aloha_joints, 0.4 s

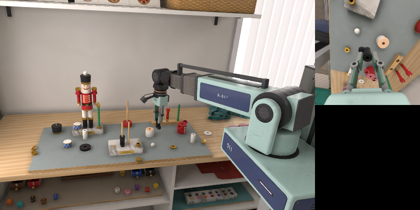R joints 66 84 68 59 0 -84 93, 285 -536 140, 1 0 -100, 35 -94 0, 24. Torso joints 698. Base. Camera 585 594 705, -23 -89 -38, -97 23 6
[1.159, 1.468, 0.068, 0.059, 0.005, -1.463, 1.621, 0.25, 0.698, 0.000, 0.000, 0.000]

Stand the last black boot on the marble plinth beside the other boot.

[0.960, 1.602, 0.078, 0.069, 0.008, -1.599, 1.904, 0.01, 0.698, 0.000, 0.000, 0.000]
